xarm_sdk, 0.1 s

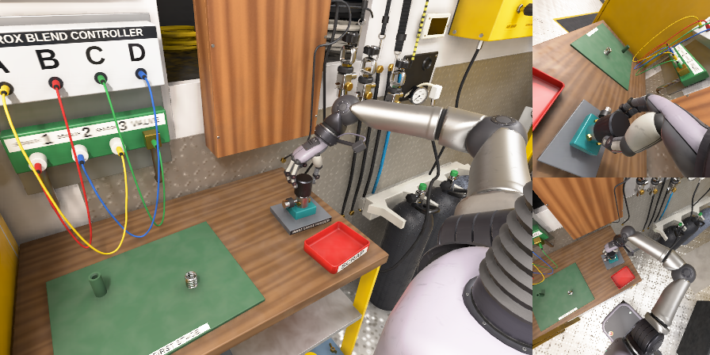R 465 -325 116, -1 -1 -100, 55 83 -2, 37, tips 13 15 104, 20 64 105, 4 64 106, -8 35 47. Base. Camera 96 239 553, 56 -63 -54, -74 -67 3
arm.set_servo_cartesian([465.2, -324.5, 115.8, -178.9, -0.3, 146.6])
arm.set_gripper_position(388)
arm.move_thumb(12.9, 14.5, 104.3)
arm.move_index(20.3, 64.0, 105.2)
arm.move_middle(4.0, 63.8, 105.5)
arm.move_ring(-8.1, 35.3, 47.5)
base.move(0.0, 0.0, 0.0)

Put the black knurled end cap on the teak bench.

arm.set_servo_cartesian([465.8, -323.9, 116.0, -179.6, -0.5, 180.6])
arm.set_gripper_position(234)
arm.move_thumb(13.4, 34.7, 99.5)
arm.move_index(18.9, 52.3, 103.1)
arm.move_middle(5.3, 51.1, 102.2)
arm.move_ring(-9.1, 36.3, 46.5)
base.move(0.0, -0.2, 0.0)
